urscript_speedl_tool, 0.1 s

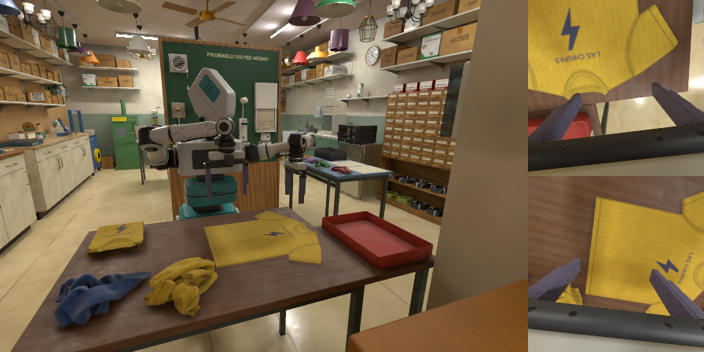R -140 310 975, 0 100 0, 93 0 37, 128. L 141 377 1149, 0 100 0, -34 0 94, 128. Base. Camera 1306, 0 24 97, 100 0 0

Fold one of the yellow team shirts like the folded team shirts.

speedl(in_tool([0.010, -0.010, 0.020, 0.00, 0.00, 0.70]), a=5) # right
rq_move(16) # right
speedl(in_tool([-0.001, 0.002, 0.011, 0.00, -0.04, 0.00]), a=5) # left
rq_move(16) # left
set_base([0.000, 0.000, 0.00])
